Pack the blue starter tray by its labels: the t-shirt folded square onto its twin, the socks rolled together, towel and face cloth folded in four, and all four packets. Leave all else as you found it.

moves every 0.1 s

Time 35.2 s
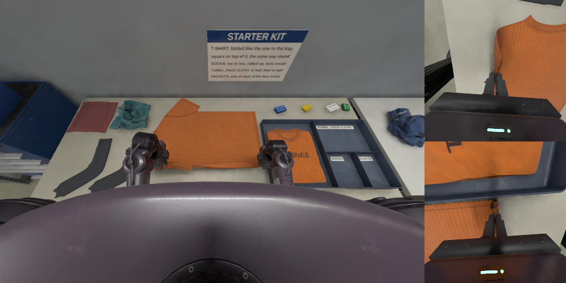C563 R564693314500600500502500400004e552622226 L439664305500600500499500600005e447619216 E500563

R500500483 L499499483 B517500500
R500500482 L500499483 B516500500
R500499482 L500499482 B516500500
R500499483 L500500482 B516500500
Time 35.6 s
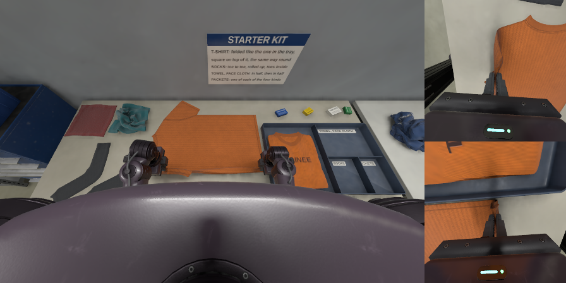C563 R564693307500600500502500400004e551620220 L439664298500600500499500600005e448616209 E500563

R500500483 L500500483 B516500500
R500500484 L500500484 B515500500
R500500485 L500500484 B515500500
R500499485 L500499485 B514500500
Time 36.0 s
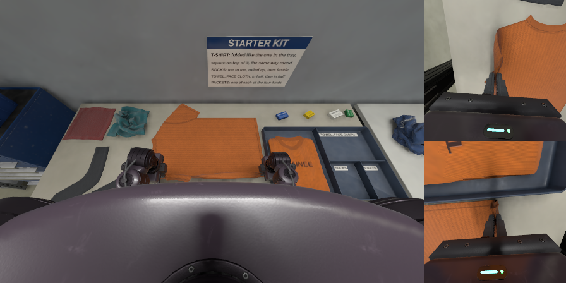C563 R564693300500600500502500400004e550618213 L439664291500600500499500600005e449612201 E500563

R500499485 L500499486 B513500500
R500499487 L500500487 B512500500
R499500488 L500500487 B512500500
R499500489 L500499489 B511500500
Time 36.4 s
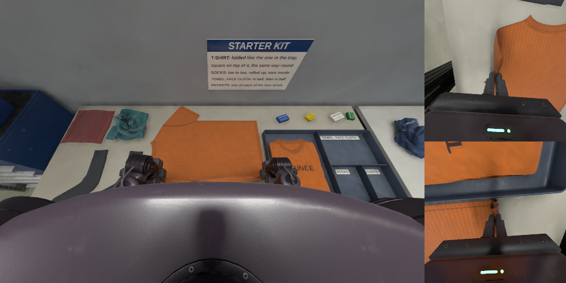C563 R564693295500600500502500400004e549616209 L439664286500600500499500600005e449608197 E500563

R500499490 L499499491 B509500500
R500499491 L499500491 B508500500
R500500492 L500500491 B507500500
R500500494 L500499493 B506500500
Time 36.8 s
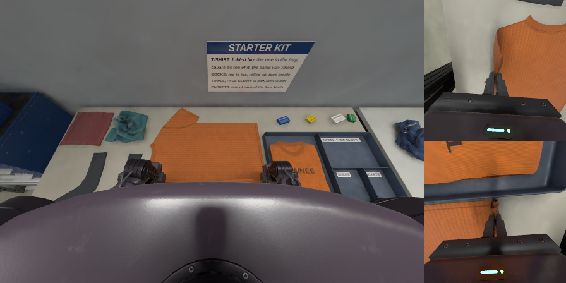C563 R564693291500600500502500400004e548614206 L439664282500600500499500600005e449606193 E500563

R500499495 L500499495 B504500500
R500499496 L500500496 B503500500
hold
hold
